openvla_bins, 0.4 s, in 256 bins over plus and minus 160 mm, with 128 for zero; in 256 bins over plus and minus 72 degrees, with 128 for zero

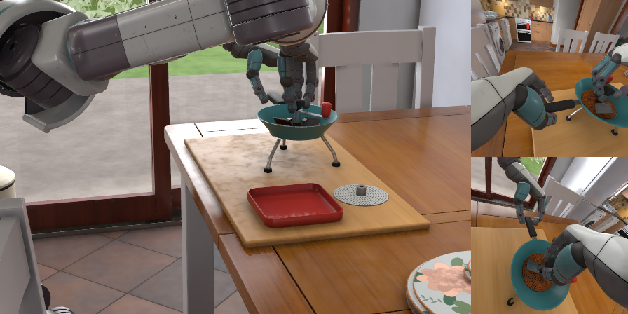R 135 -121 1730, 1 94 33, 48 -29 83, 22, tips 22 38 152, 33 79 155, 8 80 154. L 94 -149 1909, 14 95 -29, -97 7 -22, 30, tips 21 -33 153, 30 -83 155, 6 -83 154. Camera 1406, 1 -94 -34

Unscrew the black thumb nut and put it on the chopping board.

129 129 128 128 83 112 15 127 128 128 128 128 128 128 128 128 128 128 128 128 128 128 63 128 128 128 128 128 128 128 128 128
